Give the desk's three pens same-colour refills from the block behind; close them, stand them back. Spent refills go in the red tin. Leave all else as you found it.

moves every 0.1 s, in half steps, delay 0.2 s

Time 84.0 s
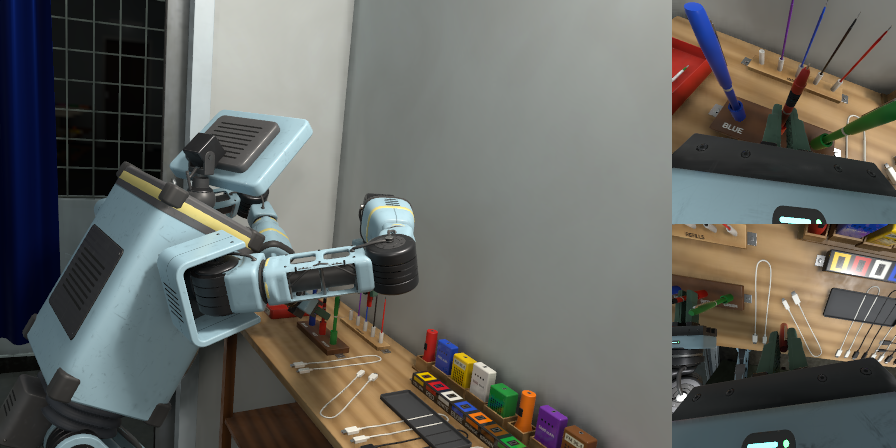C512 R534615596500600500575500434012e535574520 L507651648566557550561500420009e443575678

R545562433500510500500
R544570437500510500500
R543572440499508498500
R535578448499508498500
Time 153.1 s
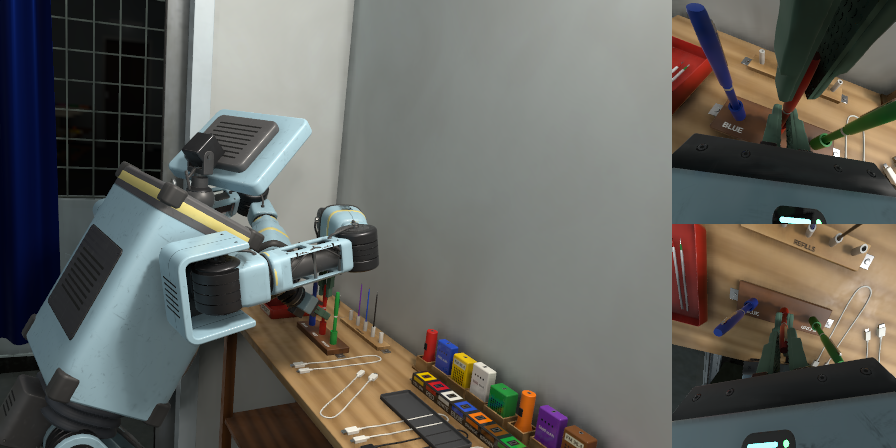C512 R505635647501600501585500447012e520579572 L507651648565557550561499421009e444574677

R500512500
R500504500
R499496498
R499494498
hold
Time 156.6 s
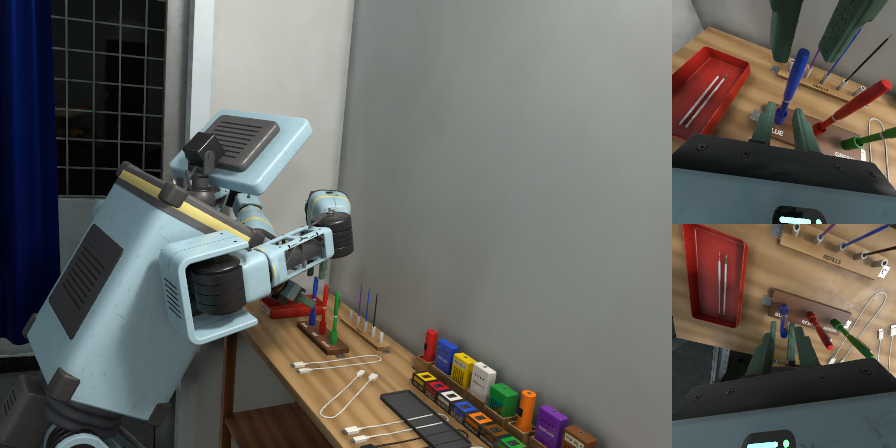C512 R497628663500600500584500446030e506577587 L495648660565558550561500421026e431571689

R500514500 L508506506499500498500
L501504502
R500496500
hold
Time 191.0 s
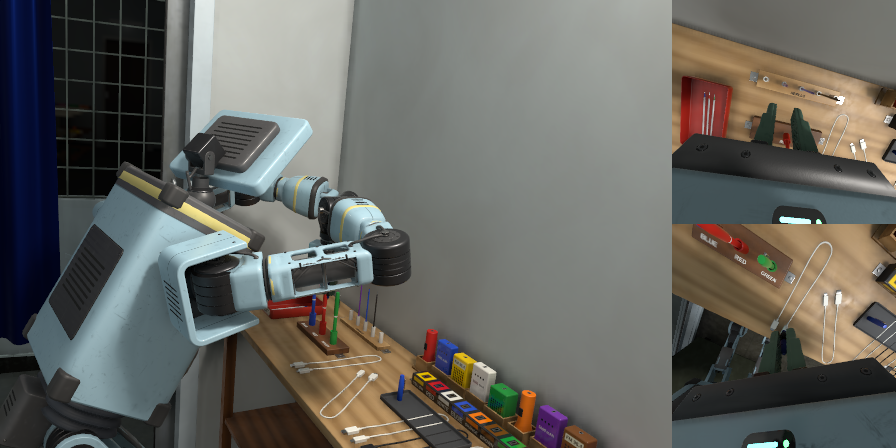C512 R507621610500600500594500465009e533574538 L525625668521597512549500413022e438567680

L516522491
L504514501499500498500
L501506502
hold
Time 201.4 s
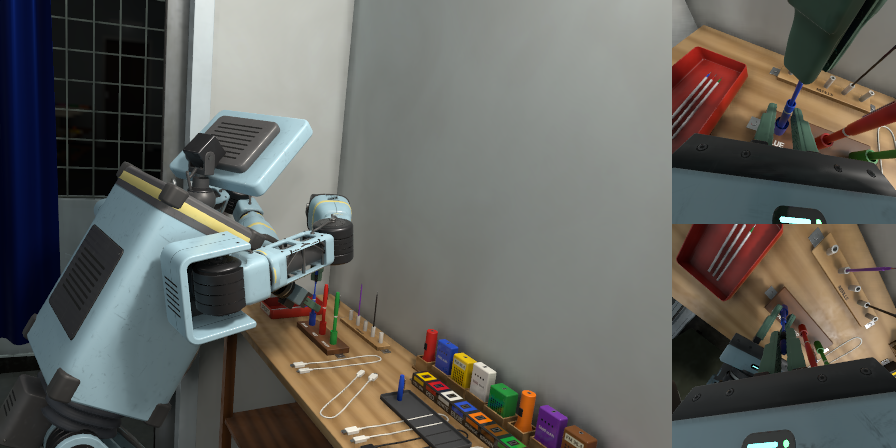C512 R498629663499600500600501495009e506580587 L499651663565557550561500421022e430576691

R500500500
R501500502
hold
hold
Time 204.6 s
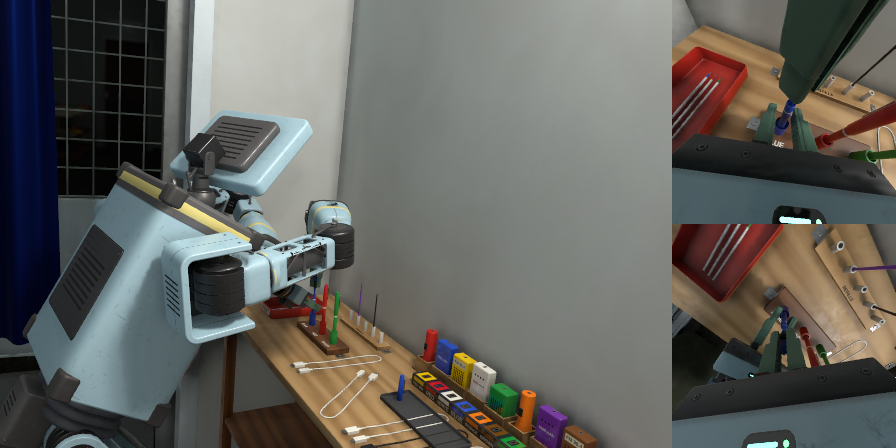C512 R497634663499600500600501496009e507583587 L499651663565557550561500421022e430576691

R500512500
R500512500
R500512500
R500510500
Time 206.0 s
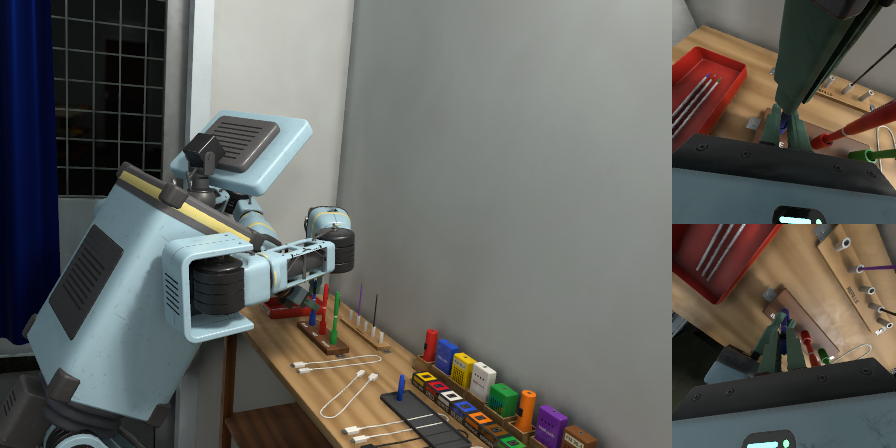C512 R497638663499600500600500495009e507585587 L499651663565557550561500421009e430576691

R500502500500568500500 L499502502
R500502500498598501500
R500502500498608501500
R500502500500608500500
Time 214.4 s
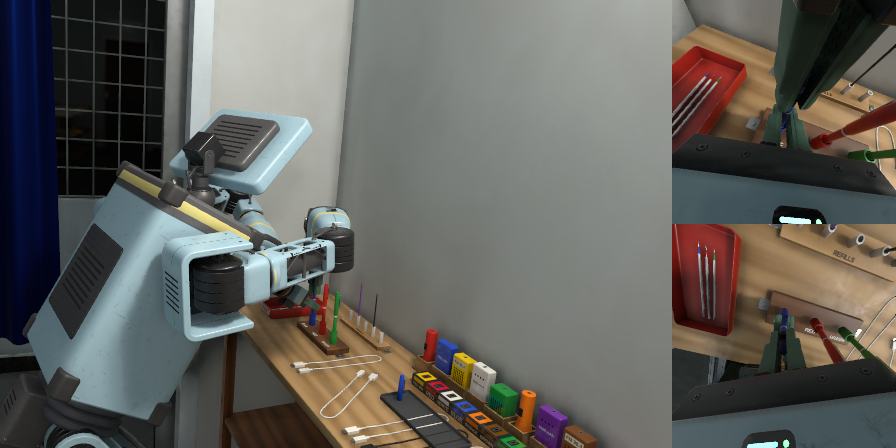C512 R497639663500600500579500439009e507585587 L499651663565557550561499421009e430576691

R502500499498608501500
R502500499498608501500
R502500499500608500500
R502500499500608500500
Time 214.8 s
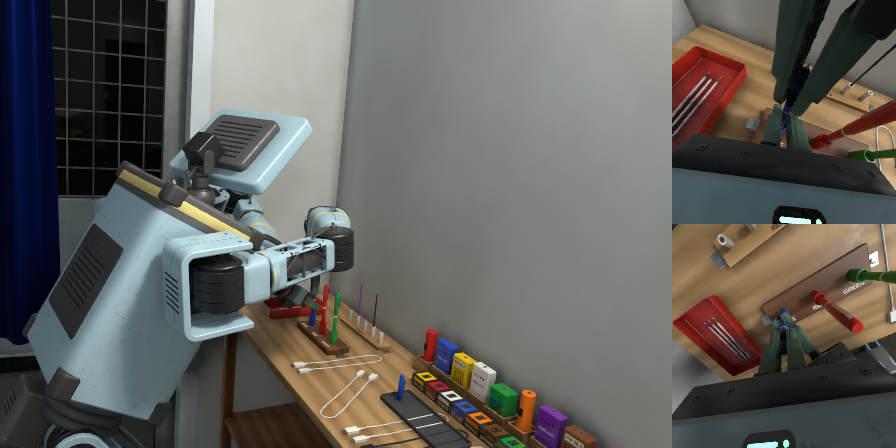C512 R497639663499600500509500400009e507585587 L499651663565557550561500420009e430576691

R502500499498608501500
R502500499498608501500e498488501
R500500500498608499500
R500500500498608499500
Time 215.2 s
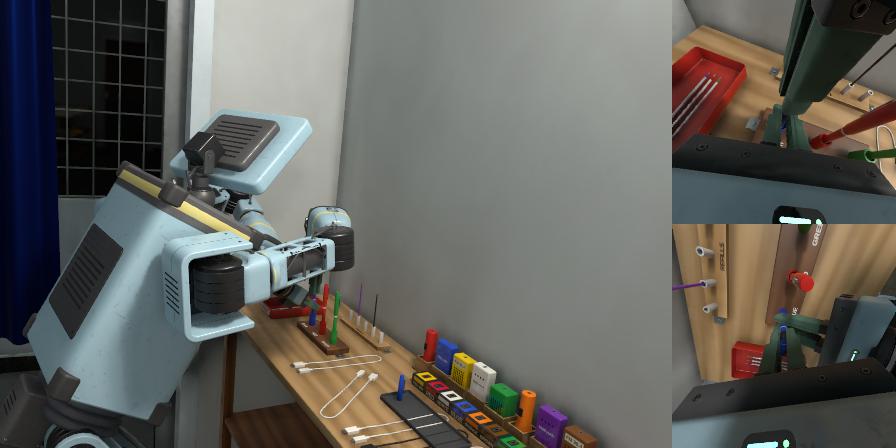C512 R497639663499600500433499426009e507584587 L499651663565557550561500420009e430575691

R499500498498608501500
R499500498500606500500
R499500498498606501500
R499500498498608501500
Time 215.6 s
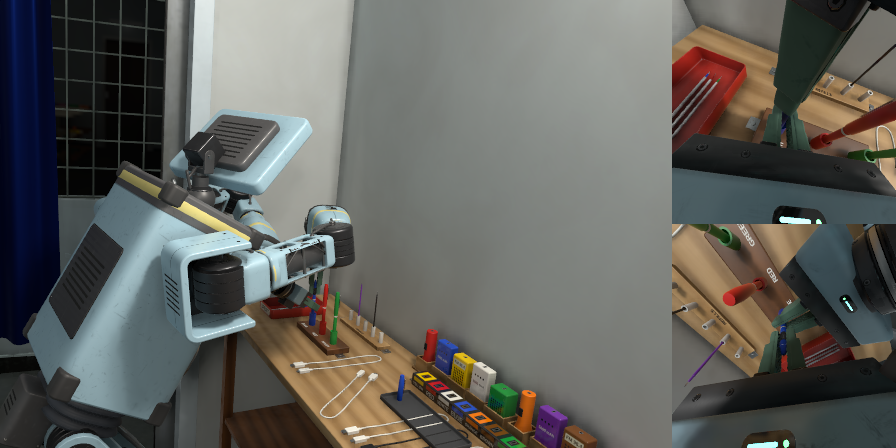C512 R497639663499600500400499498009e507582587 L499651663565557550561500420009e430576691

R499502498498608501500
R499502498498608501500
R500500500499608502500
R500500500499608502500
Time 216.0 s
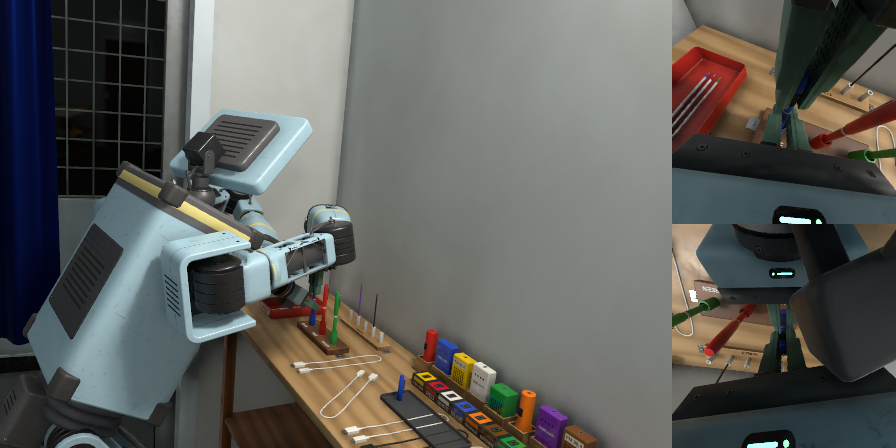C512 R497639663500600501430499571009e507581586 L499651663565557550561500420009e430576691

R498500501498608501500
R498502501498608501500
R498502501500608500500
R500500500500606500500e496484501
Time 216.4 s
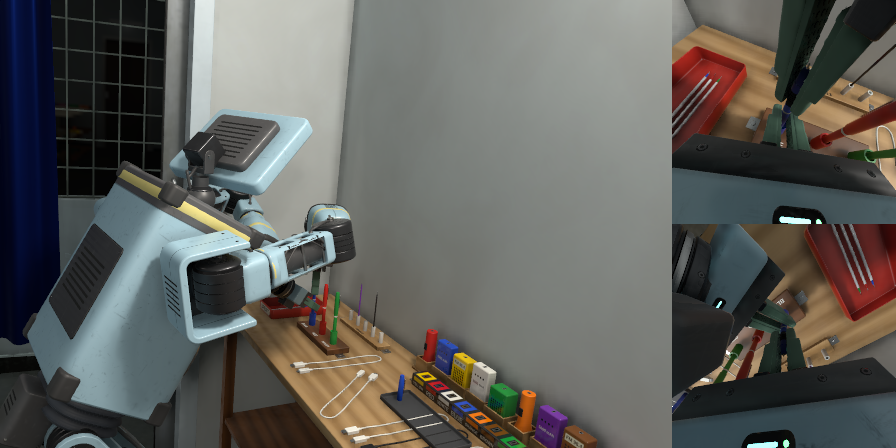C512 R497639663500600500505500600009e506580587 L499651663565557550561499421009e430576691

R500500500499606502500
R498502501499606502500
R500502500500572500500
R500500500500528500500
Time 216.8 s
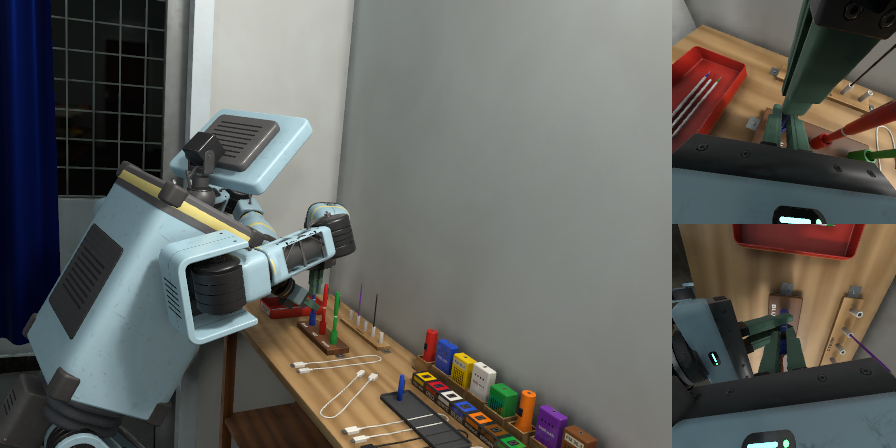C512 R497639663499600500576500565009e506577587 L499651663565557550561499421009e430576691

hold
hold
R500500500500500500510
R500500500500500500509
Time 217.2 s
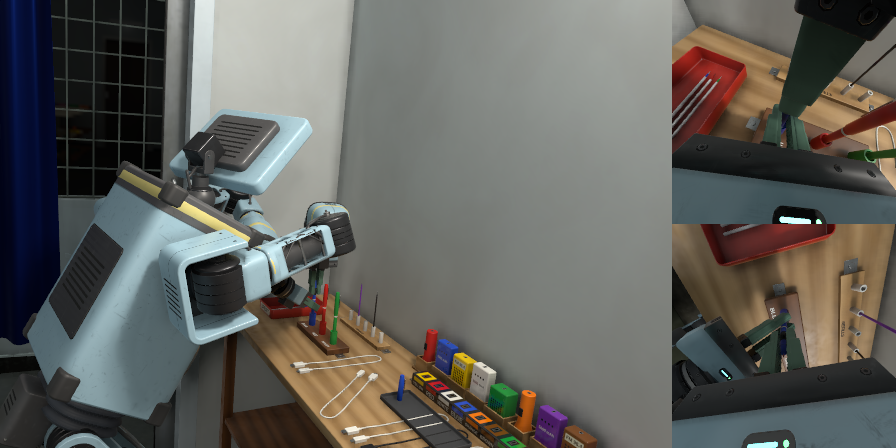C512 R497639663500600500588500547009e505576587 L499651663565557550561499421009e430576691

R501500502
hold
R498502501500482500500
R500500500500442500500
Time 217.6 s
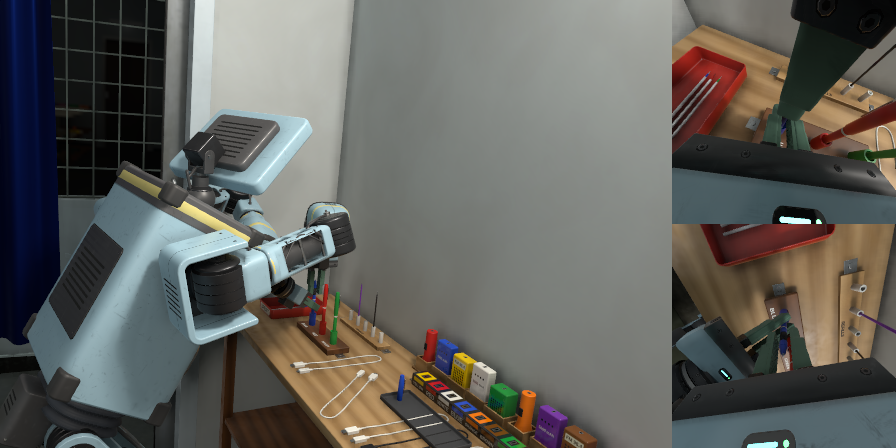C512 R497639663500600500588500547018e505576587 L499651663565557550561499421009e430576691

R500500500500410500500
R500500500500398500500
R500502500502396499500
R501500502502394499500
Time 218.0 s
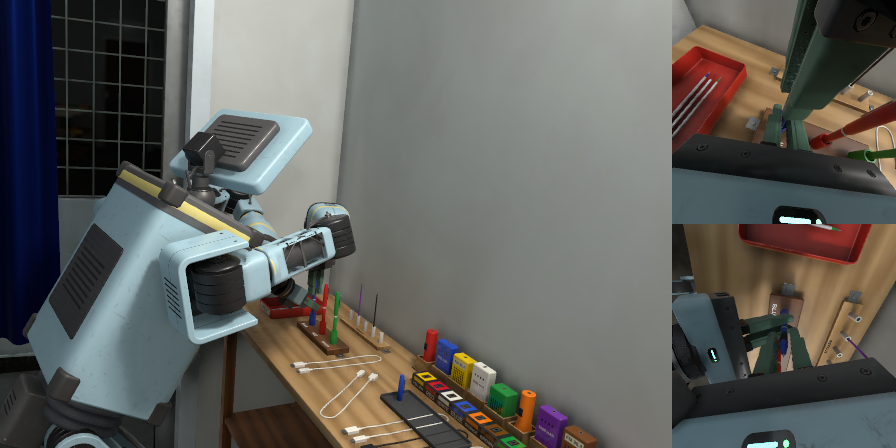C512 R497639663500600500556500583018e506578587 L499651663565557550561499421009e430576691

R501500502500394500500
R498500501500396500500
R498500501500396500500
R500500500502394499500
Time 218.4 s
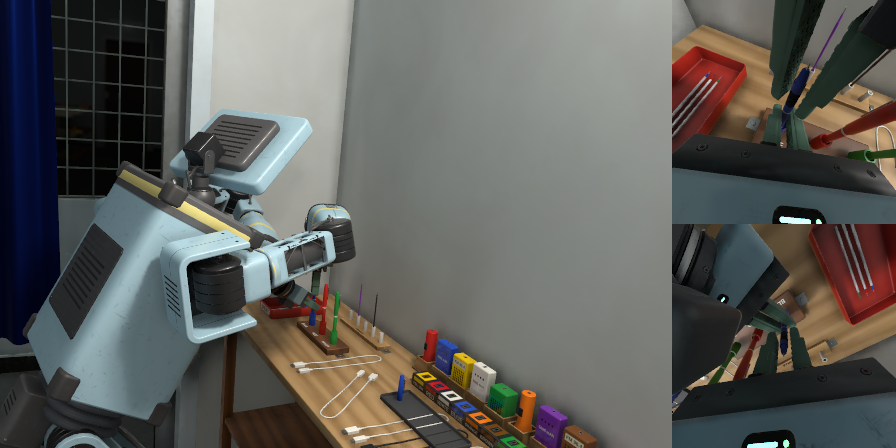C512 R497639663499600500480500598018e506580587 L499651663565557550561499421009e430576691

R500500500502412499500
R500500500500454500500
R498500501500486500500
hold
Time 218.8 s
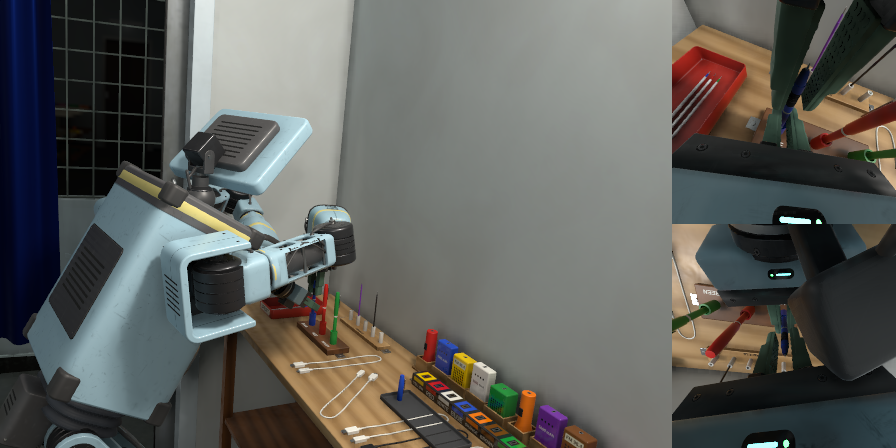C512 R497639663499600500422499563018e507581586 L499651663565557550561499421009e430576691

hold
R501500502500500500482
hold
R500502500
hold
R500500500
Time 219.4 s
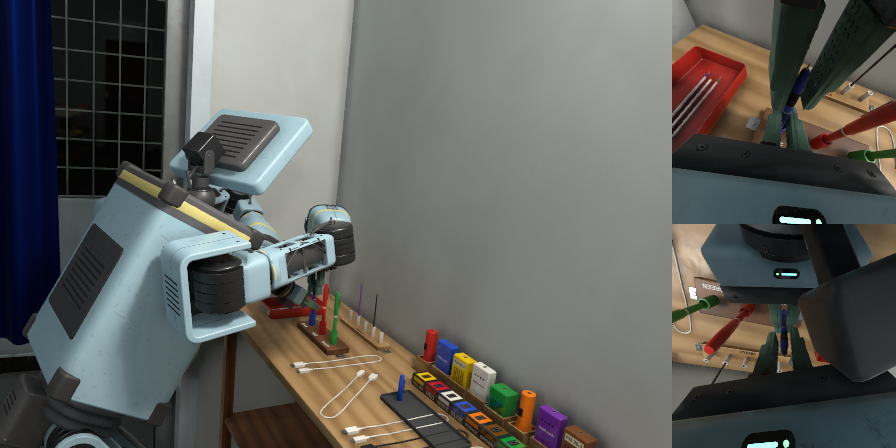C512 R497639663499600500421499561018e507581586 L499651663565557550561499421009e430576691

hold
R500500500500516500500
R500500500498556501500
R500500500498590501500
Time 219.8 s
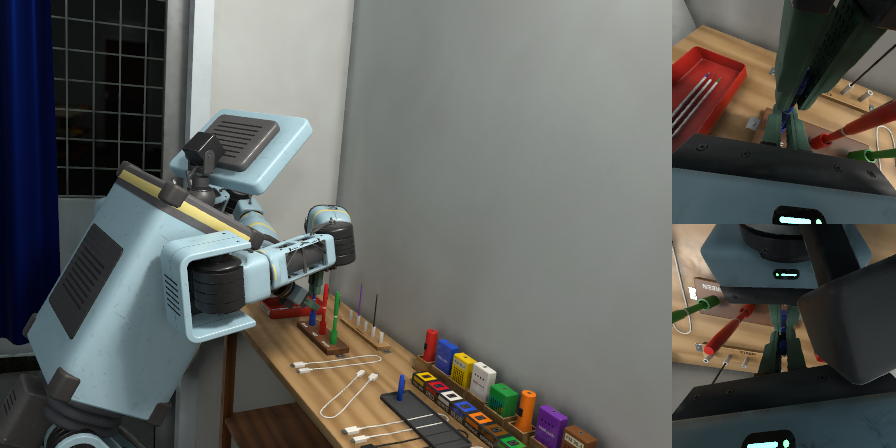C512 R497639663499600500421499561009e507581586 L499651663565557550561500421009e430576691

R500500500500602500500
R500500500500602500500
R500500500498602501500e494484502
R500500500498602501500
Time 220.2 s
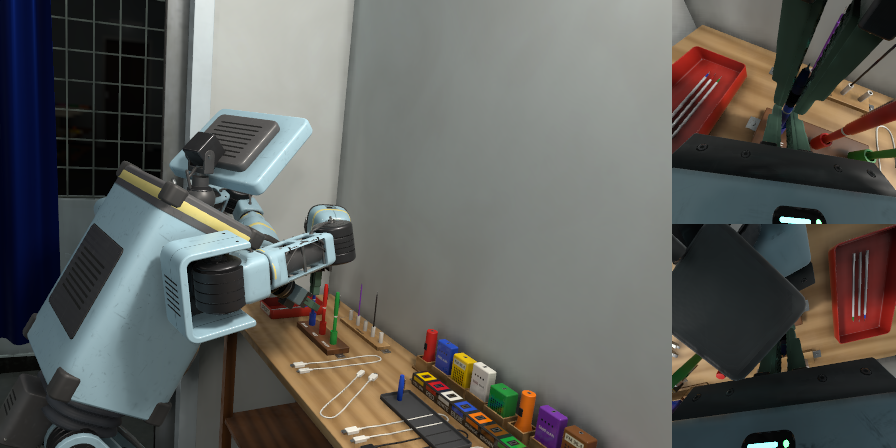C512 R497639663499600501467499594009e507581586 L499651663566557550561499421009e430576691

R500500500498604501500
R500500500500588500500
R500500500500548500500
hold
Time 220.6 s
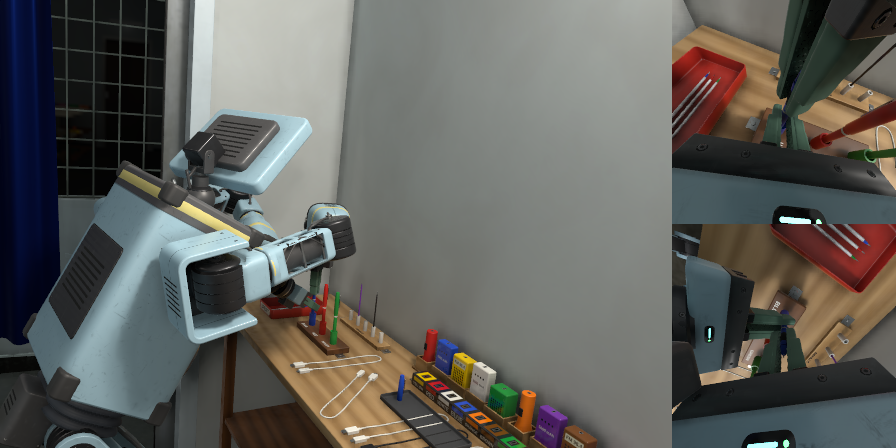C512 R497639663499600500543500590009e506578587 L499651663566557549560499420009e430576691

hold
R500500500498500501510
hold
hold
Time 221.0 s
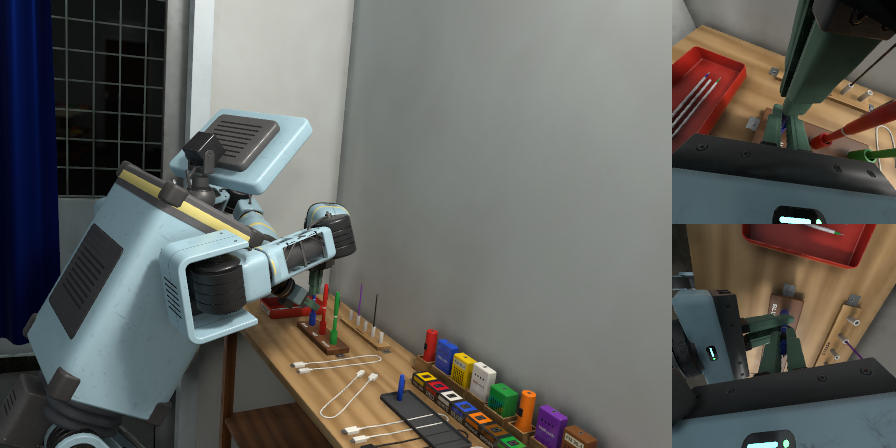C512 R497639663499600501561500580009e506577586 L499651663566557549560499420009e430575691

hold
hold
R500492500500490500500
R500480500500474500500
R501456502502450499500
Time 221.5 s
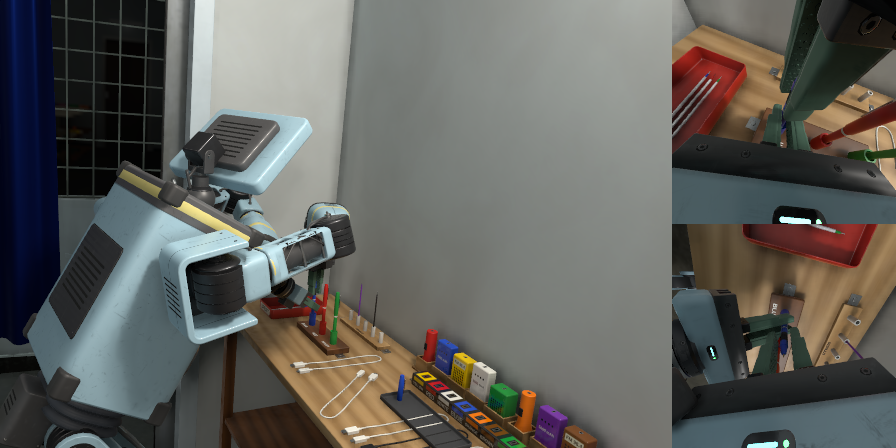C512 R497639663499600500561501580019e506578587 L499651663565557550561499421009e430576691

R500436500502426499509
R510434483499410498500
R522446460500406500500
R538466435500412500500
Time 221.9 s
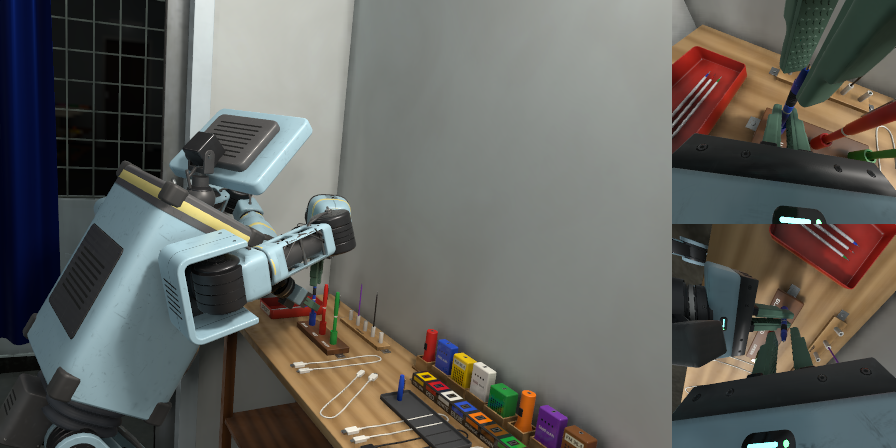C512 R497632663499600500536500593019e505574586 L499651663565557550561499421009e430576691

R547486416500422500500
R551496408500428500500
R553498408500428500500
R551498408500428500500
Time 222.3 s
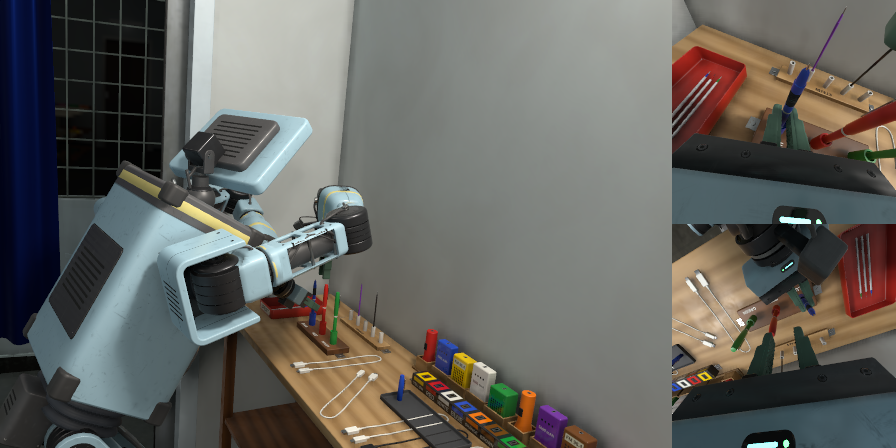C512 R503622652500600500469500595028e516570573 L499651663566557550561499421009e430576691

R550498406498430501500
R551498408498430501500
R551498408500428500500
R551498408500428500500
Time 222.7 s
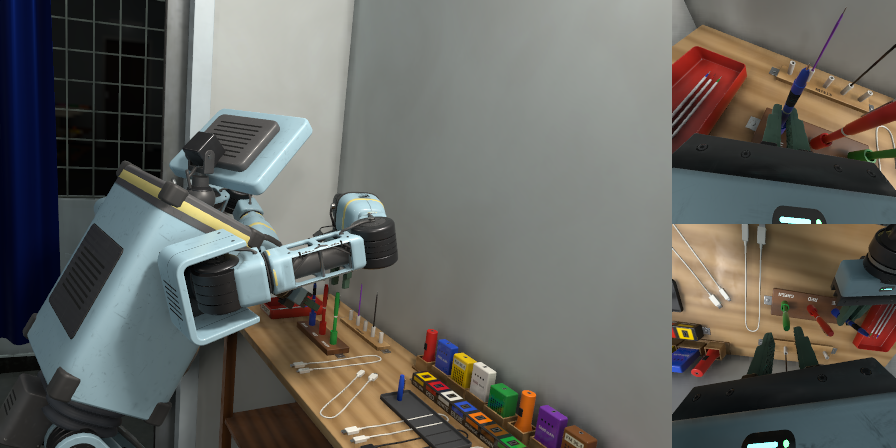C512 R514622631499600501424499565028e529571553 L499651663565557550561499421009e430576691

R553498408498428501500e517508408
R553502408498422501500e511510409
R551506410500414500500e507516409
R546516420500406500500
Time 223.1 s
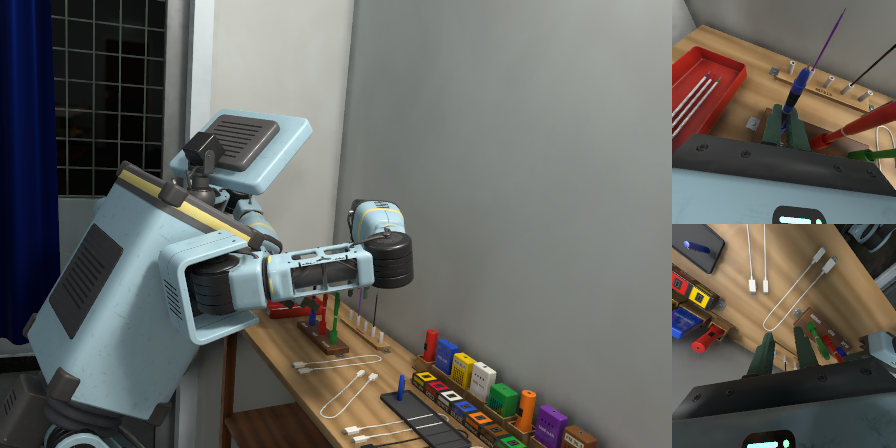C512 R527621608499600500401499510028e534574532 L499651663565557550561499421009e430576691

R541526432499402498500
R536530444499402498500
R534532451500402500500
R530534454500400500500e494518458
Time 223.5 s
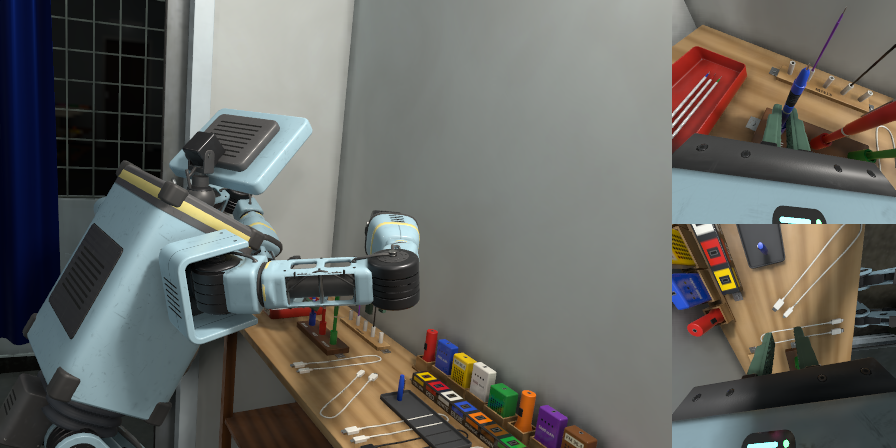C512 R537625590499600500417499444028e535579514 L499651663565557550561499421009e430576691

R531536456500400500500
R530536454500400500500
R532536453500400500500
R531536456499402498500
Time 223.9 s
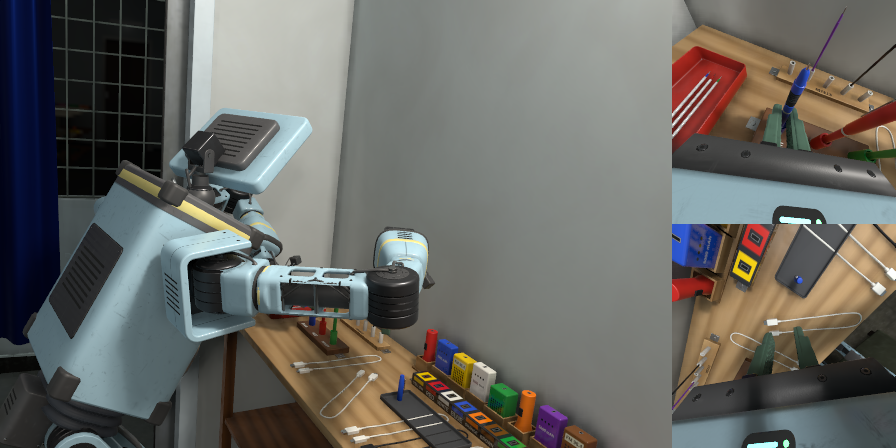C512 R544632579499600500478500403028e534584504 L499651663565557550561499421009e430575691

R528544459499410498500
R525550464499422498500e489514470
R515546479500452500500e495508483
R504534493500482500500
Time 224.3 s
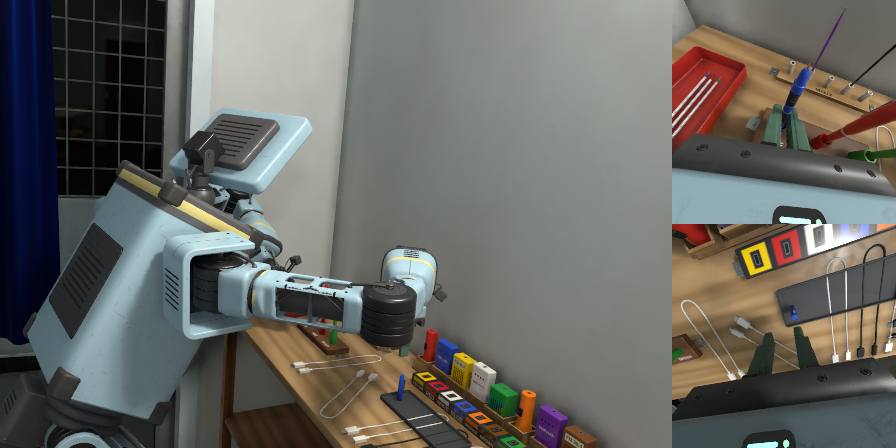C512 R551641569500600500548500412028e532589495 L499651663565557550561499421009e430575691

R500516500
hold
hold
hold
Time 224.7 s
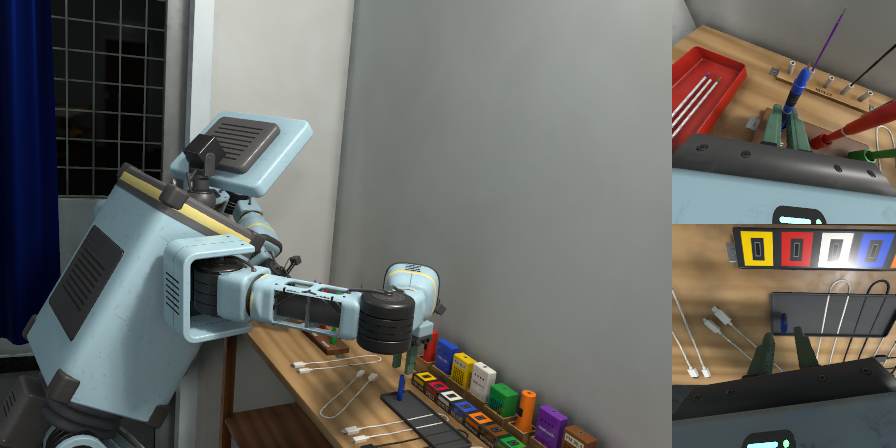C512 R553648566500600500566500425028e531591493 L499651663565557550561499421009e430576691

hold
R500512500
R500524500
R500538500
R501544502
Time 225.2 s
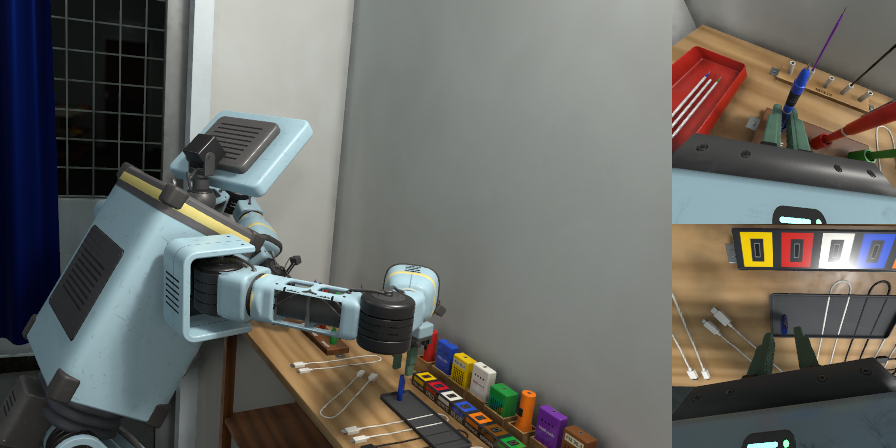C512 R553650566500600500566500425028e531591493 L499651663565557550561499421009e430576691

R500540500
R500528500
R500514500
R501504502
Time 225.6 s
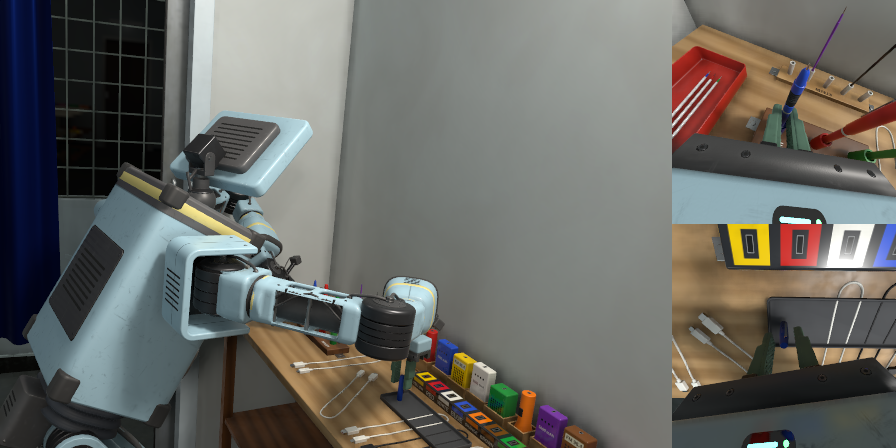C512 R553658566500600499566500425028e531594494 L499651663565557550561499421009e430576691

hold
hold
R500500500500500500472
hold
hold
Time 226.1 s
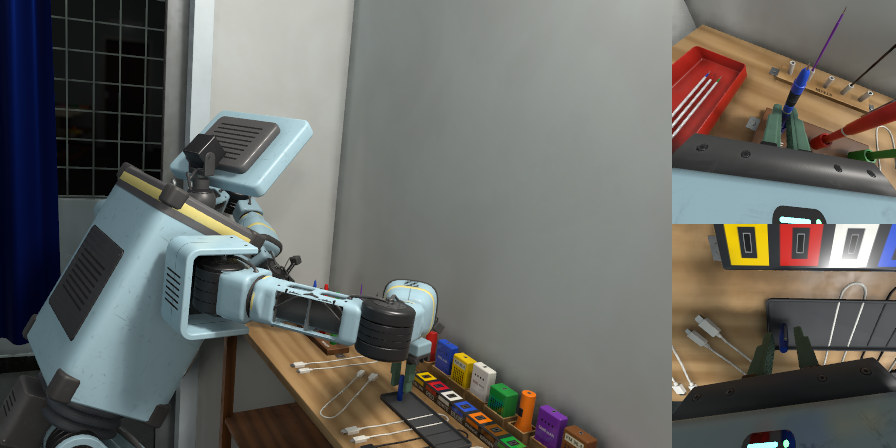C512 R553660566500600500566500425028e531595494 L499651663565557550561499421009e430576691

hold
hold
hold
R501486502
R499468502
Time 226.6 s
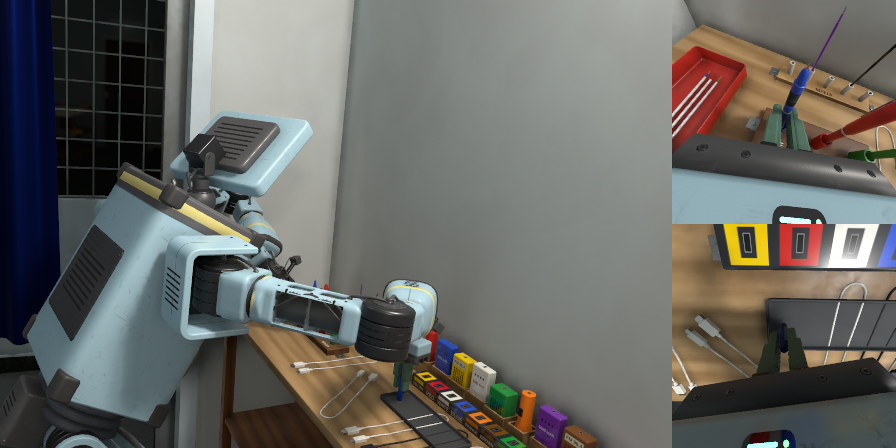C512 R553660566500600500566500425012e531595494 L499651663565557550561499421009e430576691

R499442502
R495420506
R486408523
R474410541e510460535
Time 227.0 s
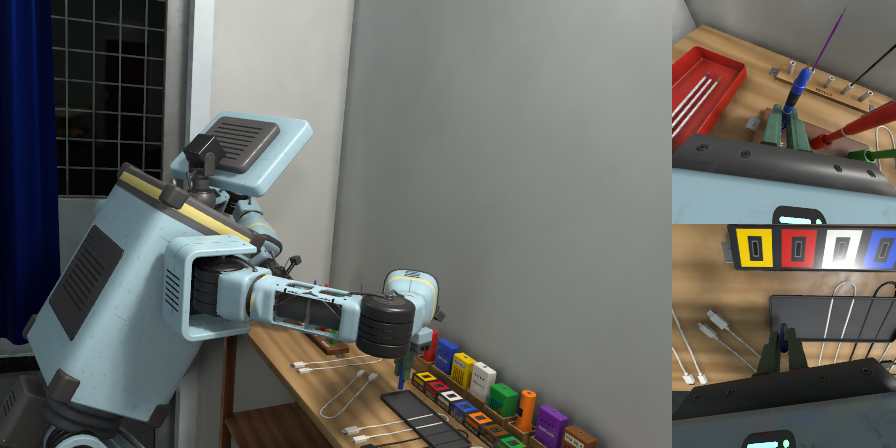C512 R553650567500600500566500425012e531593493 L499651663565557550561499421009e430576691

R462420557
R455428567
R452436570
R454434572
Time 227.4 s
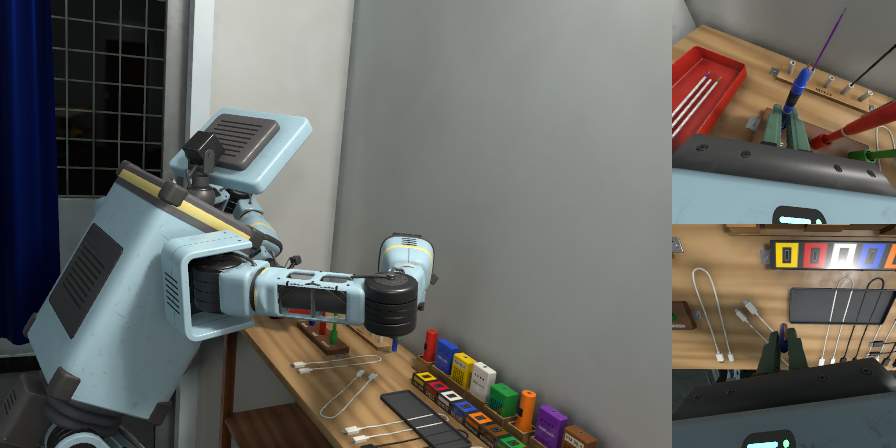C512 R546631577500600500566500425012e533585500 L499651663565557550561499421009e430575691

R451442576500498500500
R449454581500496500500
R448470588500494500500e497472584
R447486592502490499500e492478590
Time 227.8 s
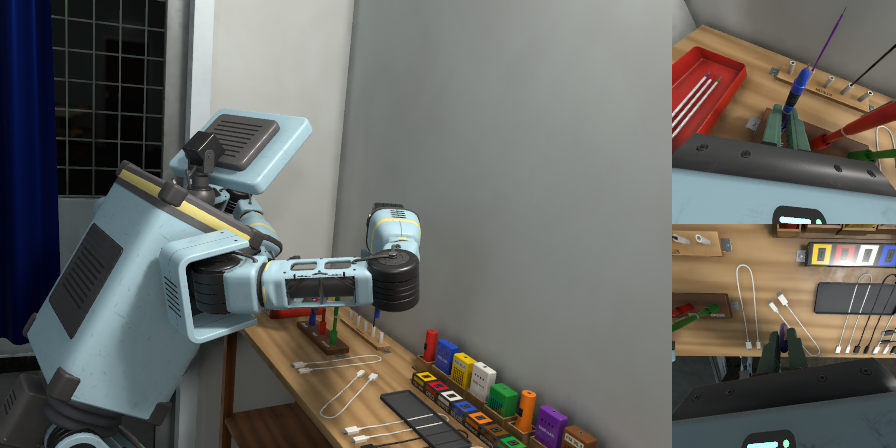C512 R536618593500600499567499425012e535579516 L499651663565557550561499421009e430576691

R446496595502488499500e487484593
R448500594500490500500
R449500596500490500500
R449502596502488499500
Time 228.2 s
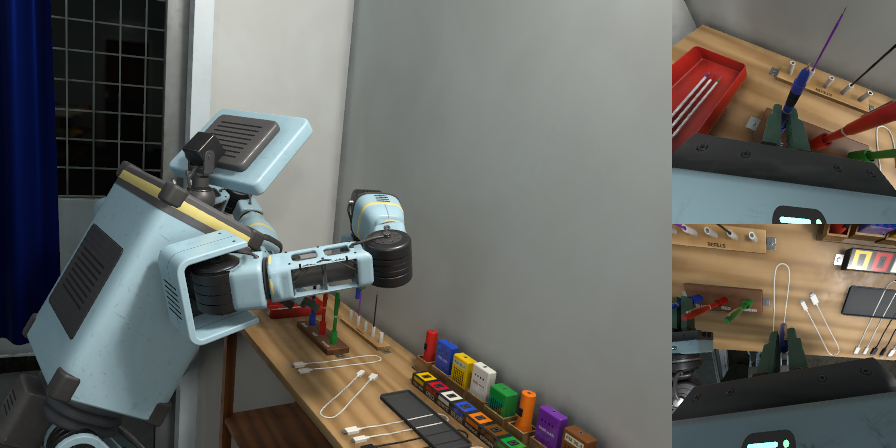C512 R524615613500600499572499430012e534574536 L499651663565557550561499421009e430576691

R448502594502488499500
R448502594502488499500
R446502595502488499500
R448502594500488500500
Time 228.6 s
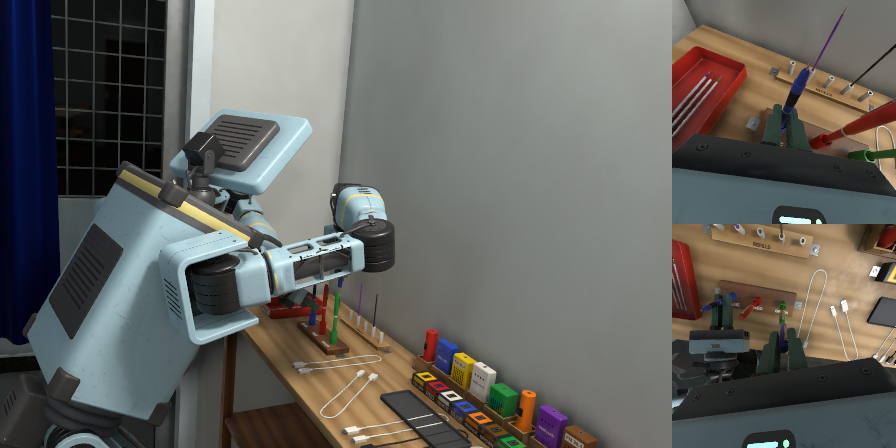C512 R513615634500600500577499437012e527573557 L499651663565557550561499421009e430576691

R450502594500490500500
R454504586502490499500
R465510566502492499500
R477518542502496499500
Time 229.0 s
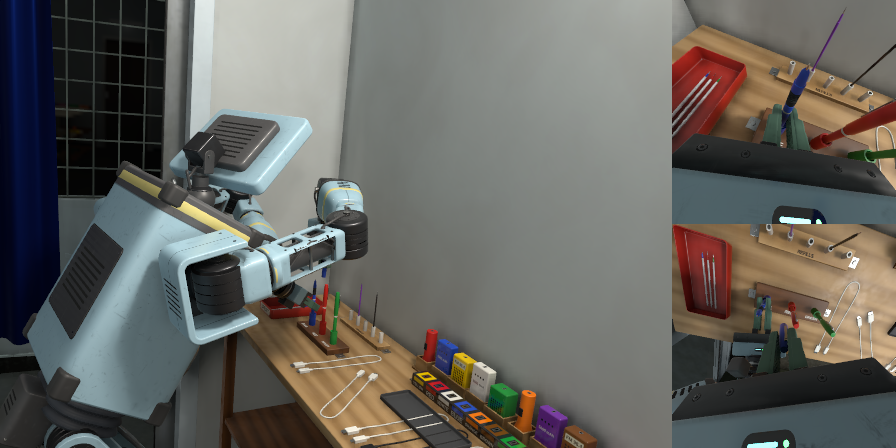C512 R501615655500600499583500444012e514573578 L499651663565557550561499421009e430576691

R489524520502498499500
R498524507
R502516501
hold
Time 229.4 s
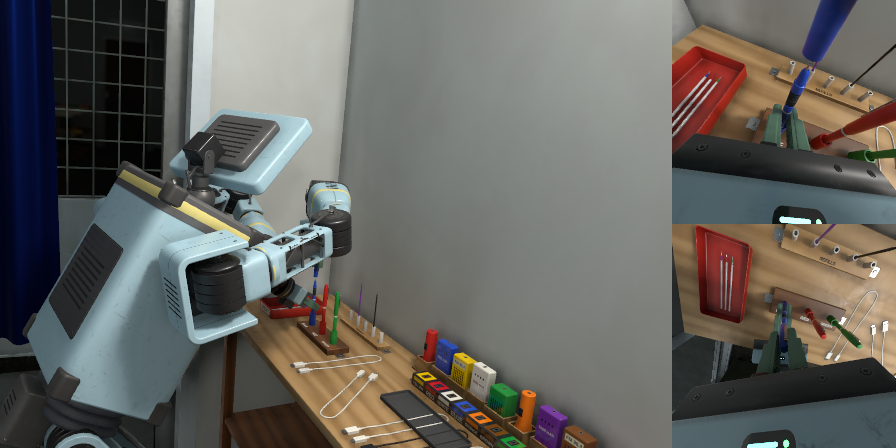C512 R497619663500600500584500446012e505575587 L499651663565557550561499421009e430576691

R500500500
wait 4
R499504498
R499508498
R500514500
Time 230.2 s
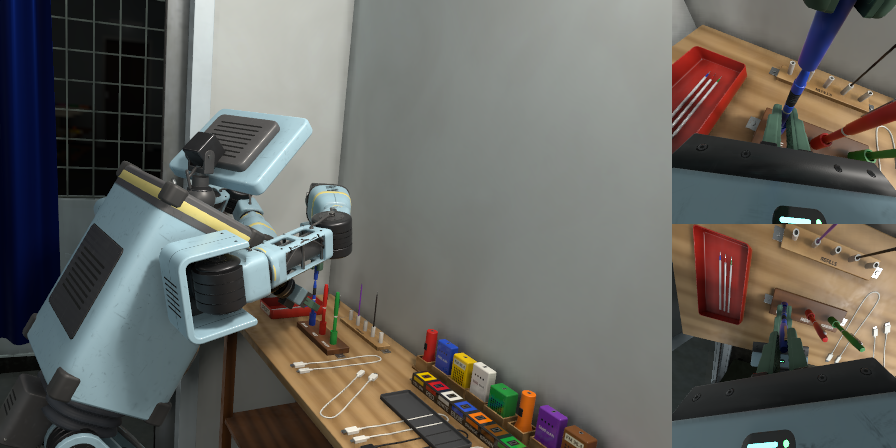C512 R497621663500600500584500446012e505576587 L499651663565557550561499421009e430576691

R500520500
R500522500
R500520500
R500514500
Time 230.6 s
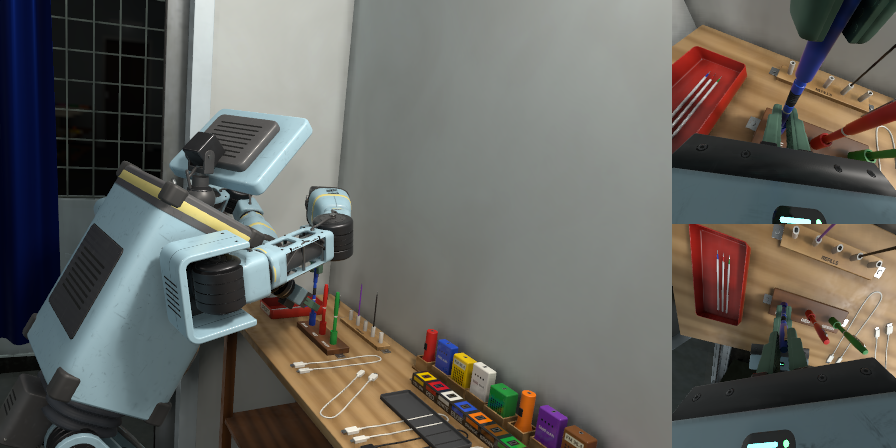C512 R497624662500600500584500446012e506578586 L499651663565557550561499421009e430576691

hold
hold
R501500502
R501490502
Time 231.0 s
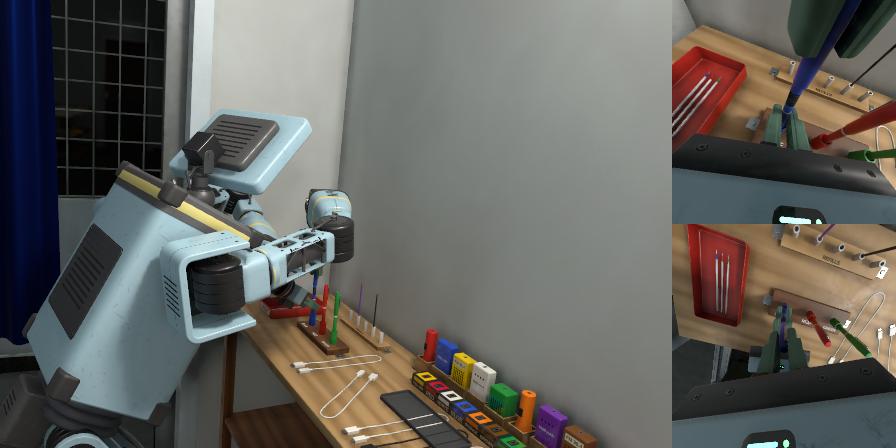C512 R497625662500600501584500446012e506578586 L499651663566557550561499421009e430576691

R499486502
R498488501
R500500500
R500510500
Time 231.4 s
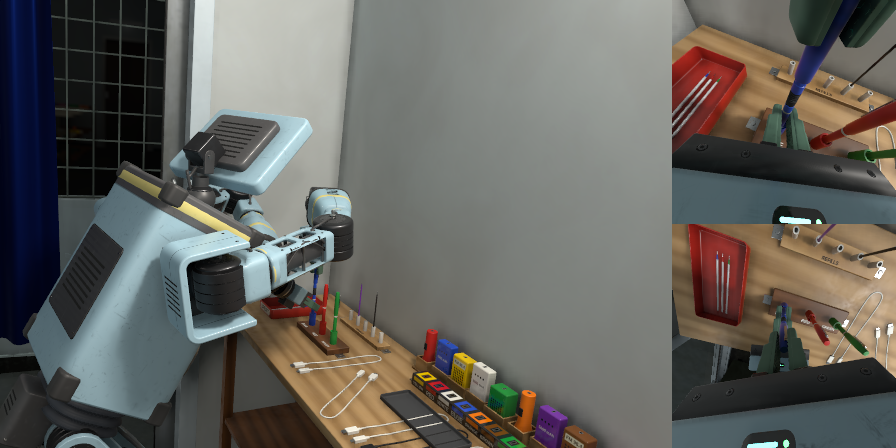C512 R497623663500600500584500446012e506578587 L499651663565557550561499421009e430576691

R500518500
R500520500
hold
R501504502
